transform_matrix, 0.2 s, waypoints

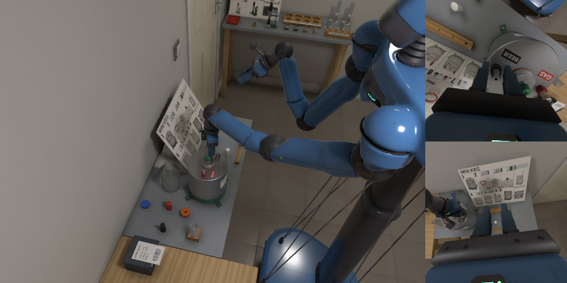R 509 -364 461, 71 4 -71, 5 -100 -1, 24. L 588 -133 215, 0 0 -100, -31 95 0, 32. Base. Camera 375 863 1355, 14 -67 -73, -97 -23 2
right matrix: 0.707 0.047 0.705 0.509 0.027 -0.999 0.039 -0.364 0.706 -0.008 -0.708 0.461; gripper: 0.024
left matrix: -0.951 -0.308 -0.001 0.588 -0.308 0.951 0.001 -0.133 0.000 0.002 -1.000 0.215; gripper: 0.032
base: 0.000 0.000 0.000

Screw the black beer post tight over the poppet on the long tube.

left matrix: -0.729 -0.684 -0.002 0.587 -0.684 0.729 0.001 -0.133 0.000 0.002 -1.000 0.214
